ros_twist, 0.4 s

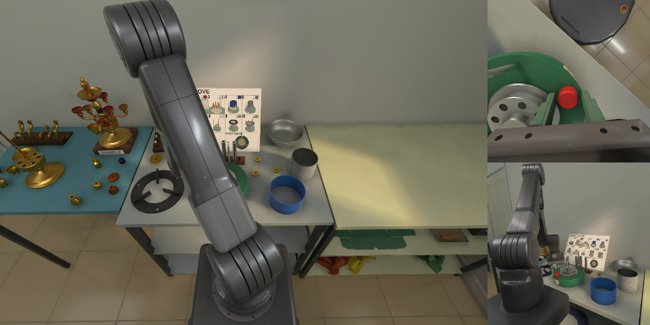R 382 134 858, 0 0 -100, -71 70 0, 42. Base. Head 0 48. Camera -90 1 1575, 67 0 -74, 0 -100 0

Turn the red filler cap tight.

twist: {linear: {x: 0.002, y: 0.000, z: 0.001}, angular: {x: 0.00, y: 0.00, z: 0.72}}
gripper: {position: 0.042}
cmd_vel: {linear: {x: 0.000, y: 0.000}, angular: {z: 0.000}}
head: {pan: 0.00, tilt: 0.00}
